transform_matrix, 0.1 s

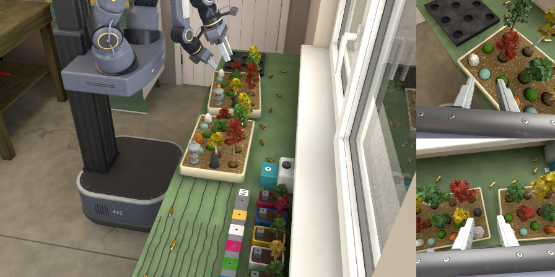R 477 -102 279, 42 0 -91, 0 -100 0, 37. L 377 95 136, 42 50 -76, 77 -64 0, 36. Base. Camera 676 -1444 917, -16 78 -60, 98 20 1
right matrix: 0.907 -0.004 0.421 0.477 -0.005 -1.000 0.001 -0.102 0.421 -0.003 -0.907 0.279; gripper: 0.037
left matrix: 0.490 0.767 0.415 0.377 0.584 -0.642 0.496 0.095 0.647 0.000 -0.762 0.136; gripper: 0.036
base: 0.000 0.000 0.000

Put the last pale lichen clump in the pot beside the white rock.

right matrix: 0.907 -0.004 0.421 0.477 -0.004 -1.000 0.000 -0.102 0.421 -0.002 -0.907 0.279
left matrix: 0.489 0.768 0.413 0.366 0.583 -0.640 0.500 0.082 0.648 -0.003 -0.761 0.164
